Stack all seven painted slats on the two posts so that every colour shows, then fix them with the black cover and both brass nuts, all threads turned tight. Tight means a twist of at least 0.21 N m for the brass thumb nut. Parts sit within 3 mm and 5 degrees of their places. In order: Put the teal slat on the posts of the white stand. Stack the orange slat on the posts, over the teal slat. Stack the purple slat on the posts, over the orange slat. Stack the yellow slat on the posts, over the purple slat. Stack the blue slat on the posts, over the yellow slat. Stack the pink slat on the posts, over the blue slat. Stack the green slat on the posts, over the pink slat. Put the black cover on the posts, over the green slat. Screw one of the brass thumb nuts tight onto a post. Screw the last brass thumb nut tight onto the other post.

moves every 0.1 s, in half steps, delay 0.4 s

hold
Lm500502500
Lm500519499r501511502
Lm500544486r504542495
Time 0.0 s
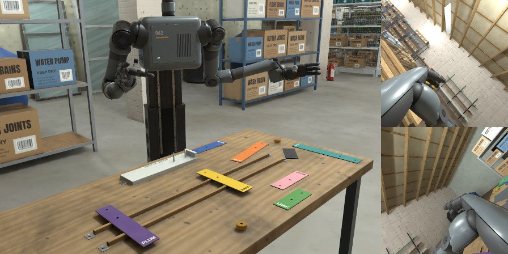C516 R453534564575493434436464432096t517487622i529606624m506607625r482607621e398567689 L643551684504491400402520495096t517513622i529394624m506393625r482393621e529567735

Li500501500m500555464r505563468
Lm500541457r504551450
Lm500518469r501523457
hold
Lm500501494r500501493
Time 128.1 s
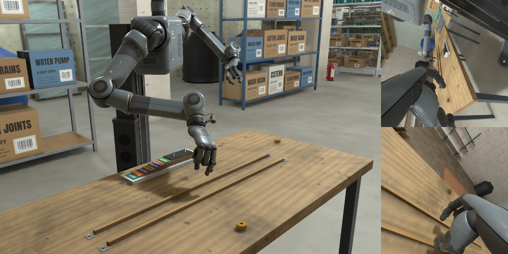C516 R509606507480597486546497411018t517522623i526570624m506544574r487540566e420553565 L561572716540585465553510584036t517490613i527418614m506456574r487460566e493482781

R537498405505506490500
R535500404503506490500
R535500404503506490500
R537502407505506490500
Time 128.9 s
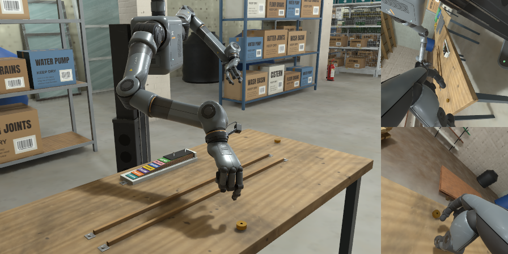C516 R526606466493600497536500407019t517522623i526571625m506544575r487540566e449551549 L560572716540585465553510584036t517490613i527418614m506456574r487460566e493482781

R500528494500502498500
R498518500
hold
hold
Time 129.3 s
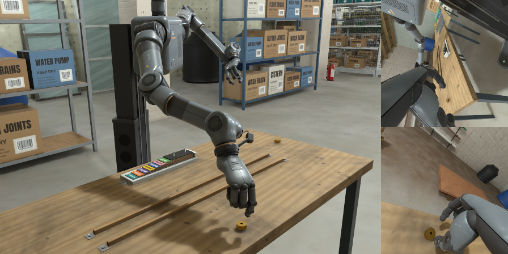C516 R532610452499600500532501405019t517522623i526571625m506544575r487540566e469546545 L561572716539585465553510584036t517490613i527418614m506456574r487460566e493482781

hold
R500512506
R497522510
R497528508
R500528506498498498500
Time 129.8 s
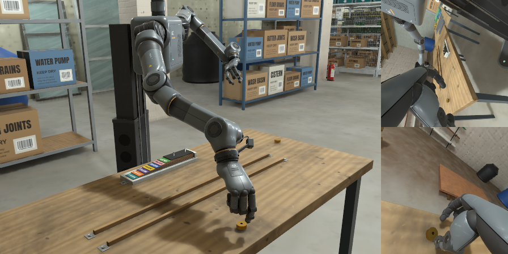C516 R532613451500600500531500405019t517522623i526571625m506544575r487540566e472546545 L561572716540585465553510584036t517490613i527418614m506456574r487460566e493482781

R500524504
R500520502500500500500
R500512500
R500508500
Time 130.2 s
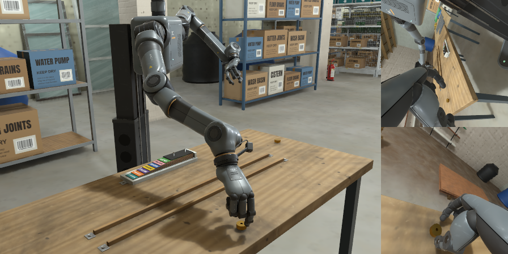C516 R532617453499600500531500405019t517522623i526571625m506544575r487540566e473548546 L561572716539585465553510584036t517490613i527418614m506456574r487460566e493482781

hold
R500502500
hold
hold
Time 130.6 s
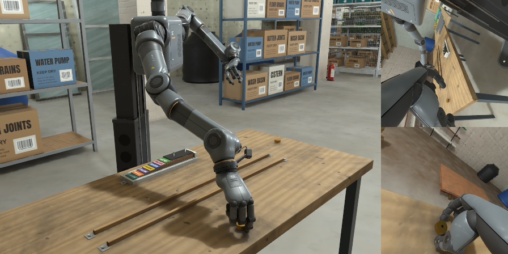C516 R532621453500600500532500405019t517522623i526571625m506544575r487540566e475548547 L561572716539585465553510584036t517490613i527418614m506456574r487460566e493482781

Rt500505500i499495500
R500502498t500511500i499490500
Rt501505499i500496499m500500499
Rt501510498i499490497m500500497r500500498
Rt502513496i499486495r500500497
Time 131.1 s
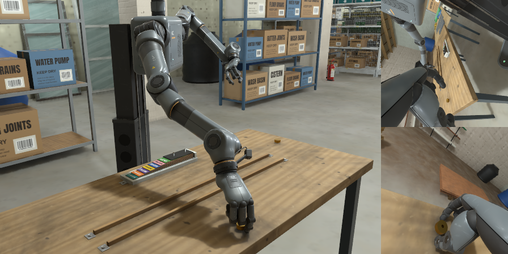C516 R532622453500600500532500405019t517522623i526570625m506544575r487540566e475548548 L560572716540585465553511584036t517490613i527418614m506456574r487460566e493482781

Ri499487496m500500497
Rm500500497r500500497
Rm500500497r500500497
Rm500500497
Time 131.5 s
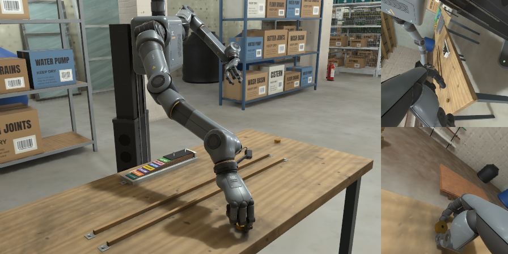C516 R532622453500600500532500405011t517527623i525566624m506544574r487540566e476548547 L561572716539585465553511584036t517490613i527418614m506456574r487460566e493482781

Rm500500497r500500497
hold
Rm500500497r500501497
hold
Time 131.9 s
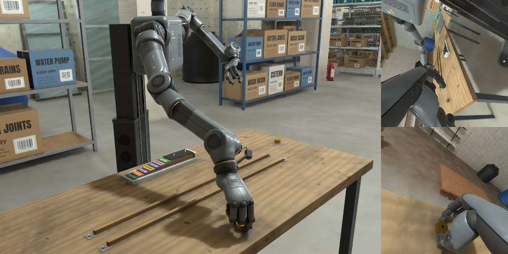C516 R532622453500600500532500405010t516529623i525565624m506544570r487541562e476548547 L561572716539585465553511584036t517490613i527418614m506456574r487460566e493482781

R500498500m500500497
R500494500m500501498r500501499
R500472500500494500500
R500438500500486500500
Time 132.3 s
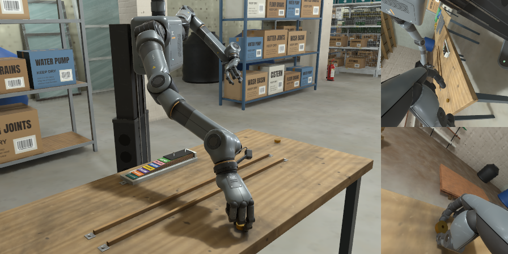C516 R532622453500600500532500405010t516529623i525565624m506544567r487541559e476548547 L561572716539585465553511584036t517490613i527418614m506456574r487460566e493482781

R497422510500472500500
R492430527502458500500
R489450545502448500500e411482487
R486470557502446500500
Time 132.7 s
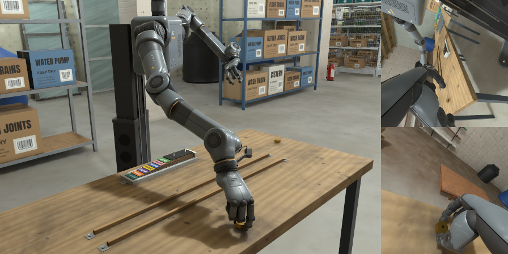C516 R532619453500600500533500406010t516529623i525565624m506545564r487542557e473548547 L561572716539585465553510584036t517490613i527418614m506456574r487460566e493482781

R483484567502446500500
R483490571502444500500
R483494571502446500500
R481498571504446500500
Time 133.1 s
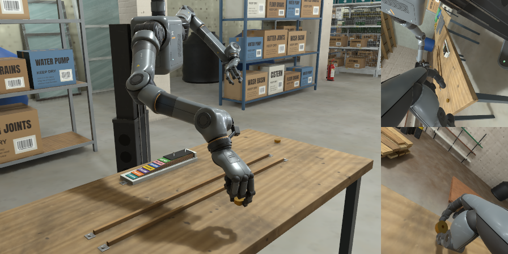C516 R531605458500600499559499419010t516529623i525565624m506545564r486542557e456546544 L561572716539585465553511584036t517490613i527418614m506456574r487460566e493482781

R481502571504446500500
R481502569502446500500
R481500569502446500500
R481500571504444500500
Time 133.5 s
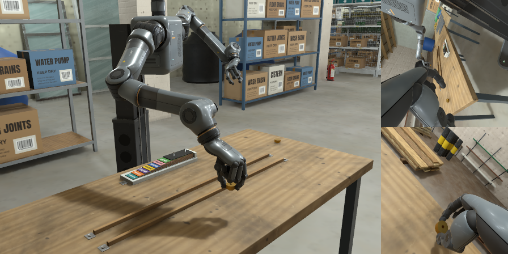C516 R527602473500600499586500450010t516529623i525565624m506545564r486542557e440542544 L561572716539585465553511584036t517490613i527418614m506456574r487460566e493482781

R481500571504444500500
R481502569502446500500
R481502569502446500500t504512497
R481500571504446500500
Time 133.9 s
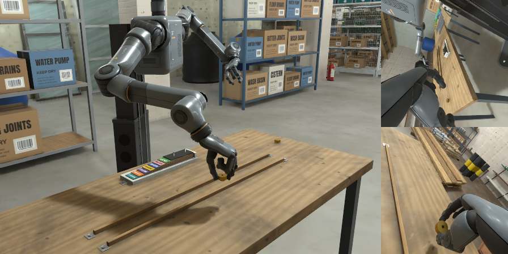C516 R523602488500600499599500488010t516529623i525565624m506545564r486542557e431539546 L561572716539585465553510584036t517490613i527418614m506456574r487460566e493482781

R481500571504446500500
R481502569502446500500
R481502569502446500500
R481500569502446500500
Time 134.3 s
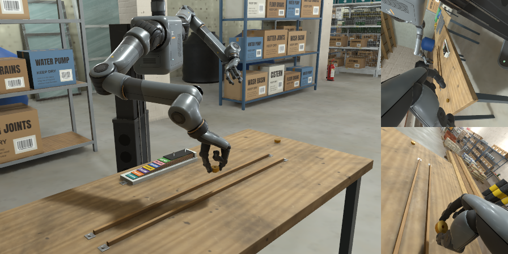C516 R518602504500600499596501529010t516529623i525565624m506545564r486542557e427538547 L561572716539585465553510584036t517490613i527418614m506456574r487460566e493482781

R483500571502446500500
R481500571502446502500
R481500569502446502500
R481500569502446500500
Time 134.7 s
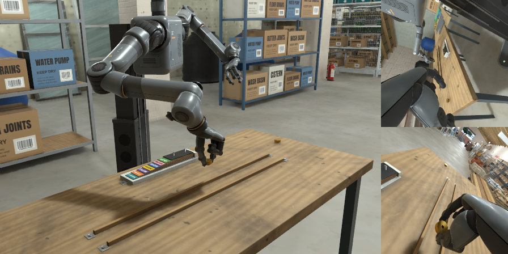C516 R514602519500600499576500565010t517528623i525565624m506545564r486542557e425537548 L561572716539585465553510584036t517490613i527418614m506456574r487460566e493482781

R481500569502446500500
R481500569502448502500e509486489
R483500569502448502500e511486487
R483500569502446500500
